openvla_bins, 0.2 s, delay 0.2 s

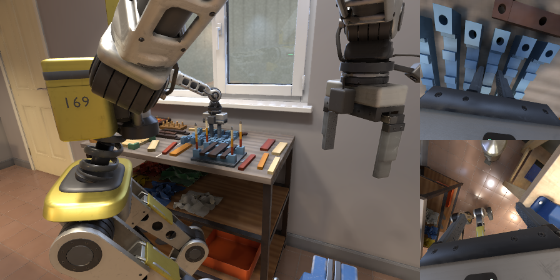R 241 25 420, 4 94 33, 21 31 -93, 110. L 28 -16 1216, 4 94 33, 89 12 -44, 27. Base. Camera 402, -4 -94 -33

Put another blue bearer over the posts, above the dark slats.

128 128 128 128 128 128 255 128 128 128 128 128 128 1 128 128 128
